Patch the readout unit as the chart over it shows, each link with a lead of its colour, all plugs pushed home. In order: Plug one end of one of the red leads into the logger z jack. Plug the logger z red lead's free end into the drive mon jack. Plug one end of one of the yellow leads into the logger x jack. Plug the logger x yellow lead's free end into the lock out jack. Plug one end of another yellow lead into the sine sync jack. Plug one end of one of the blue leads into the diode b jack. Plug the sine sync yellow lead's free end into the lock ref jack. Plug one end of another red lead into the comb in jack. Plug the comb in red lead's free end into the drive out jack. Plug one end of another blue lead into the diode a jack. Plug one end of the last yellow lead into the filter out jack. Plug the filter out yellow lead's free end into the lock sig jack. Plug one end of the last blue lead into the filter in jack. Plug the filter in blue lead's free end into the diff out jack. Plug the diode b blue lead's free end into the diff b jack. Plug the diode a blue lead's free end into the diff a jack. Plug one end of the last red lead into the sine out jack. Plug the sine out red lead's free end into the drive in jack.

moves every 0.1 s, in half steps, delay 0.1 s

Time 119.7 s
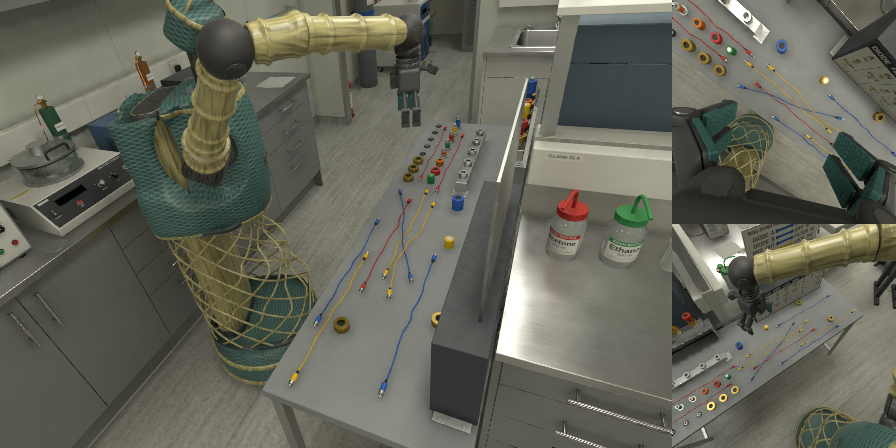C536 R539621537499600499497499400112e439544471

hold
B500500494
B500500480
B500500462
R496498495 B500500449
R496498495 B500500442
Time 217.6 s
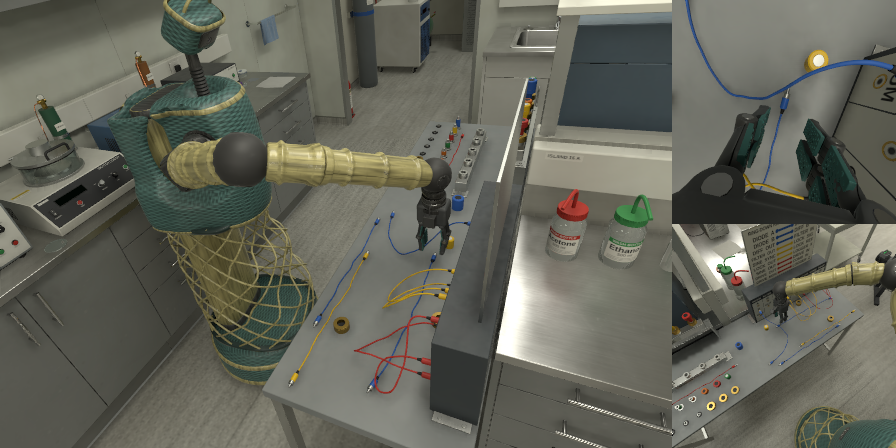C536 R547693481501600503590500456047e440591441

R500498500
hold
hold
R500500500
R497500499
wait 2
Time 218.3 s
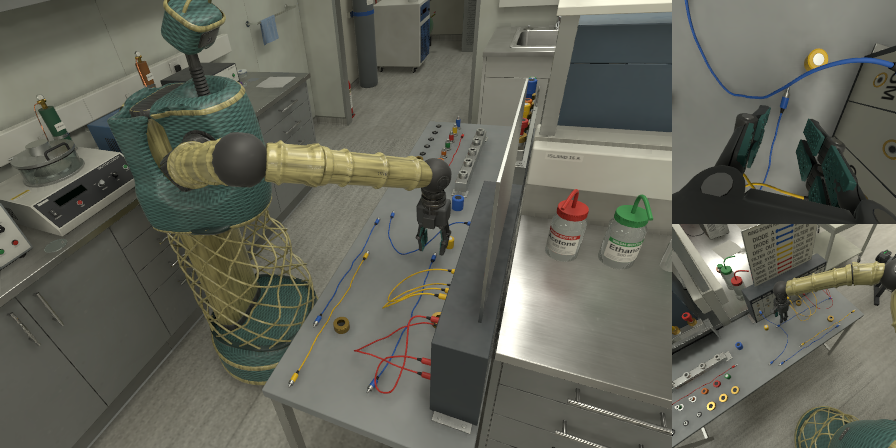C536 R547694480501600503590500456047e440591440

hold
R496522501500498500476
R493544503500496500500
R493558503500496500500
R496558501e511528496
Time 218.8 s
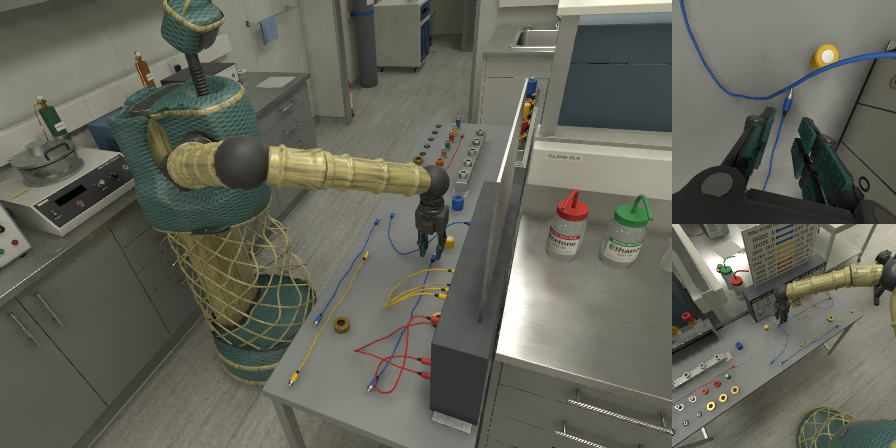C536 R546700481501600503591500458023e441593440

R498550501
R500540500
R501526502
R499518503500500500477
hold
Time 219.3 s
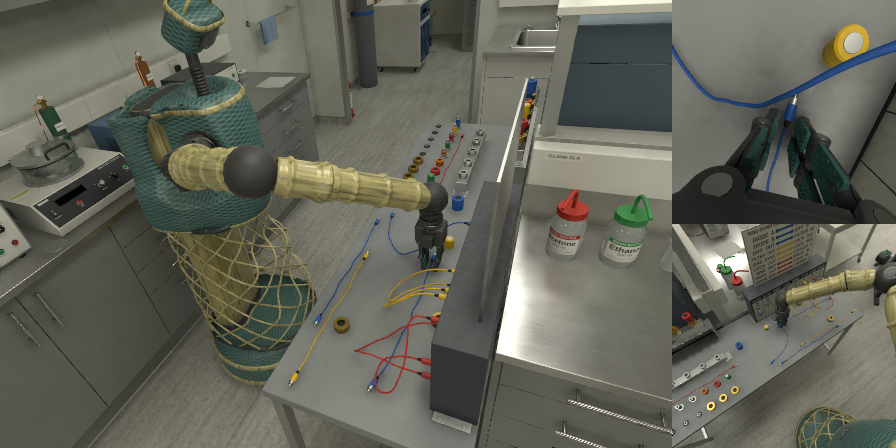C536 R546711481501600503591500458022e444598440

hold
hold
R499498498
R499474496
R497442497e480478493
R492416497e471468492
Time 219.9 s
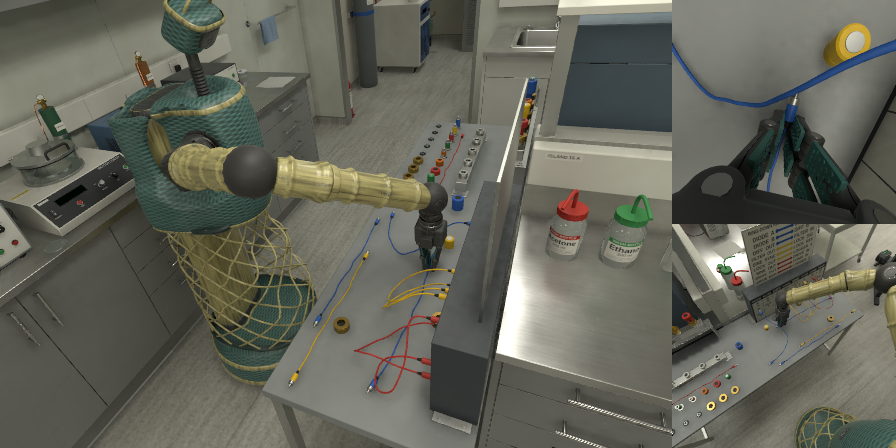C536 R546710480501600504591500458012e443598440

R487404501e468458495
R475402514e462452495
R458408531500502500500e457450495
R438422551500504500500e454448496
R423432568501506502500e454448498
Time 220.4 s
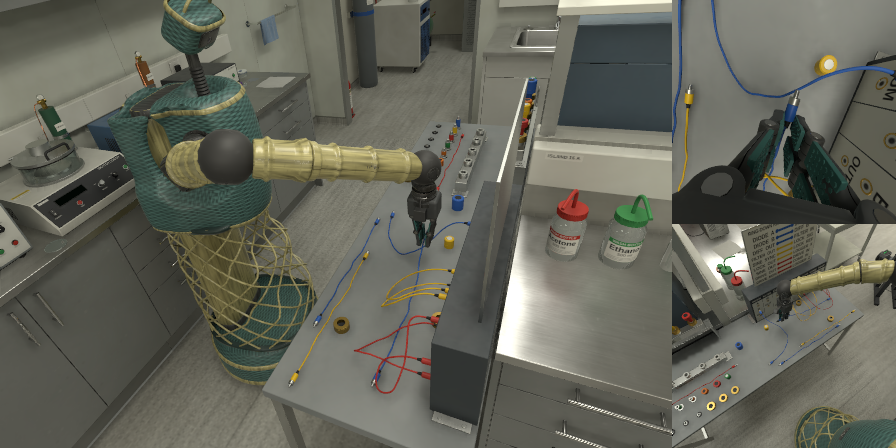C536 R540685483502600503591499458012e433586438

R419438574501506502500e456450502
R423436572501506502500e456452504
R431426565501506502500e460454507
R444416556501506502500e463456510
R459412544501506504500e468460512
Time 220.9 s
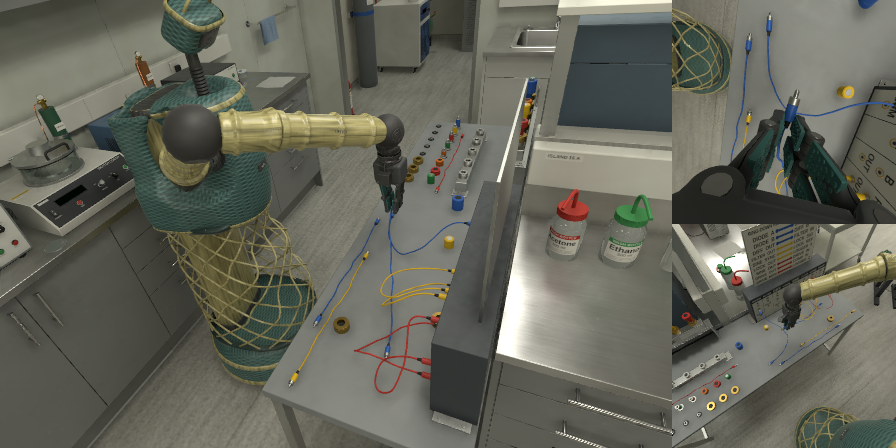C536 R520667501503600503588499453012e420572438

R472406534e471462513
R484404521501504502500e475464514
R494404513500506500500e478466515
R499408509e483470517
R503410507501504502500e486472518
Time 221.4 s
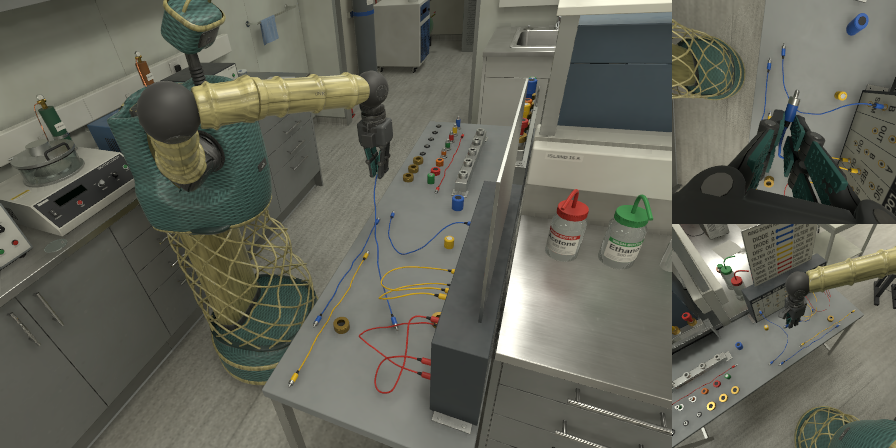C536 R513641508502600503586500448012e412562442

R504408505501504502500e487472518
R504408505500504500500e487472518
R502408506500504500500e488472520
R503410507500504500500e492472524
R511410511500508500500e499470530
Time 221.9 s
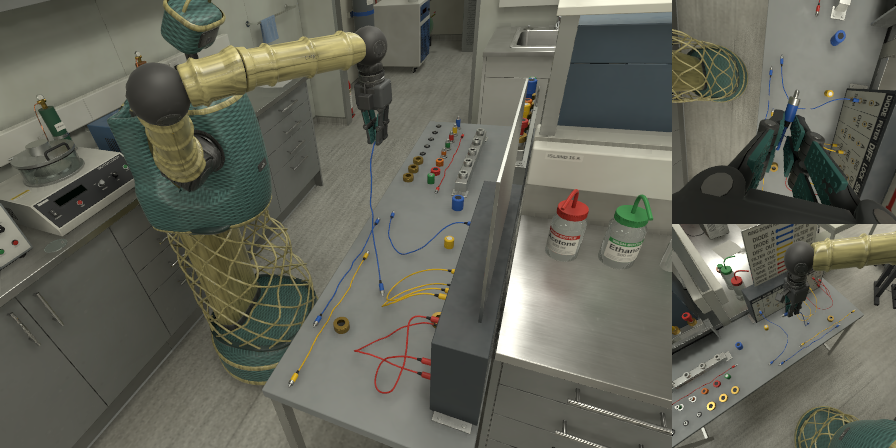C536 R514616510502600504584500445012e408554447

R520414518500514500500e509468539
R535426536498522501500e525464555
R550444553498530501500
R566468565500536500500
R571488569500538500500
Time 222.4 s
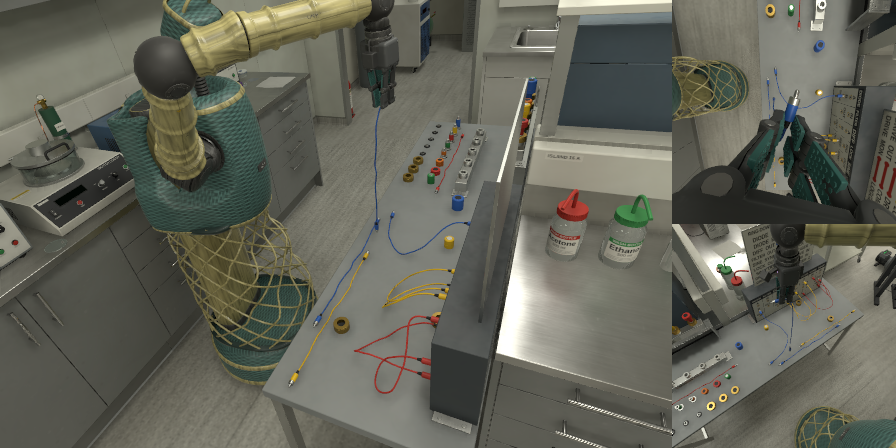C536 R522595517502600503573500432012e413545460

R574498570499540498500e563480581
R574502570499542498500e563488581
R575504572501542497500
R577504571501542497500
R575502572500542500500
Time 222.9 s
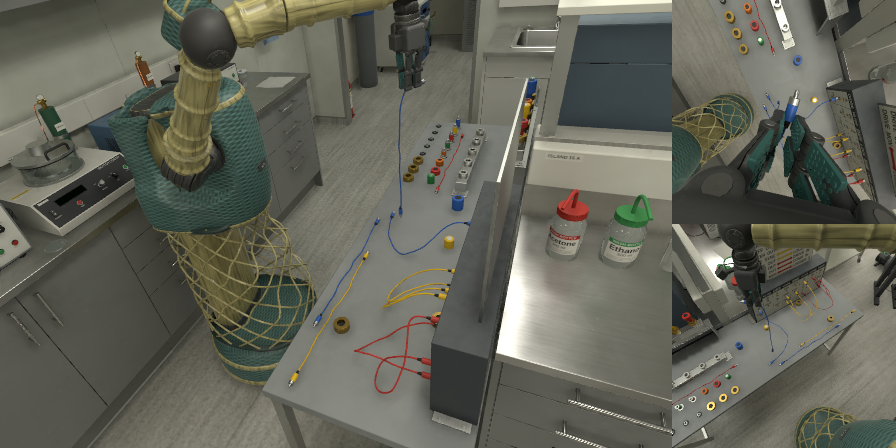C536 R542594536503600501543500410012e430540483

R577502571500542500500e565510591
R577504571499540498500e564518589
R573508566501542497500e560522589
R562518545501544497500e549522571
R548532518499542498500e536520544
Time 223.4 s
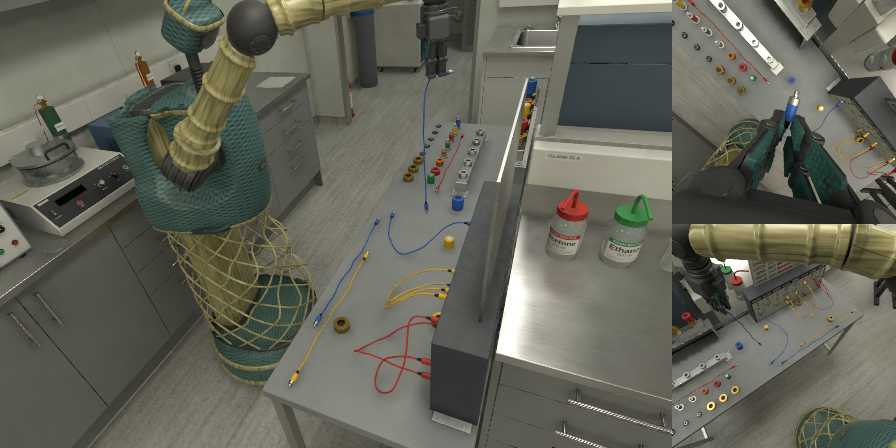C536 R562595555503600500505500400012e448543508

R518546474499534498500
R487554439502522499500
R467556420502516499500
R465556419500512500500
R468566422500510500500e470498434
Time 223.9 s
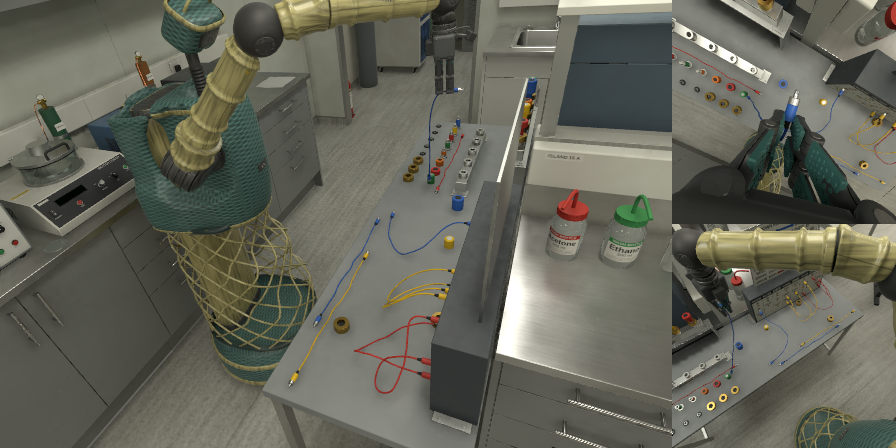C536 R565608547504600499477500403012e449544506

R471576423500510500500e475504435
R471584425500508500500e480508441
R473590429500508500500e486510447
R476596438498506501500e492516452
R479602440499506503500
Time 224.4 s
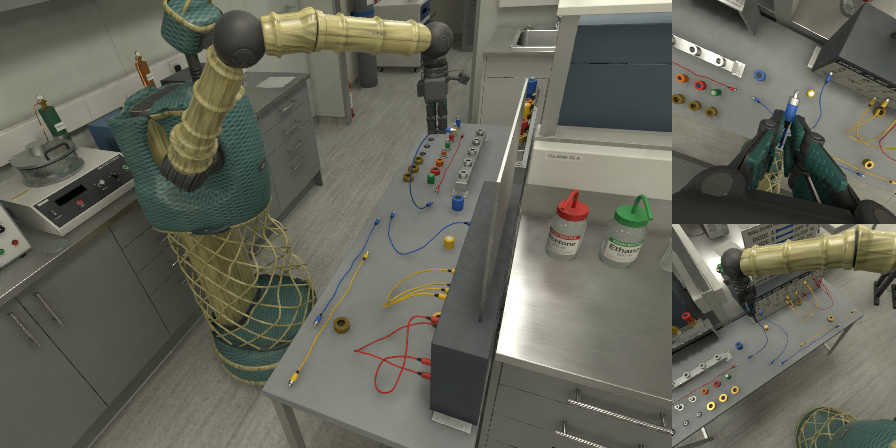C536 R557629526504600499469501405012e442545490

R480604437501506502500
R480604437500506500500
R485600439499506498500e507530461
R494594446500506500500e514534465
R507574457500506500500e519532478
